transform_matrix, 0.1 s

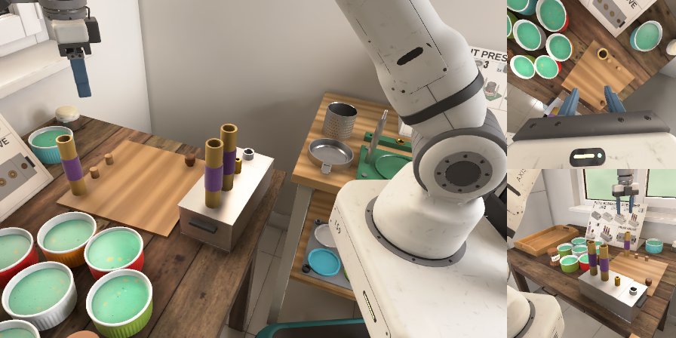R 638 -270 256, 0 0 -100, 35 -94 0, 48. Base. Camera 418 365 561, -15 -77 -62, -99 12 9
matrix: 0.937 0.350 -0.001 0.638 0.350 -0.937 -0.001 -0.270 -0.001 0.001 -1.000 0.256; gripper: 0.048
base: 0.000 0.000 0.000

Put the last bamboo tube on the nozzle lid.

matrix: 0.934 0.358 0.006 0.679 0.358 -0.934 -0.005 -0.280 0.004 0.007 -1.000 0.225
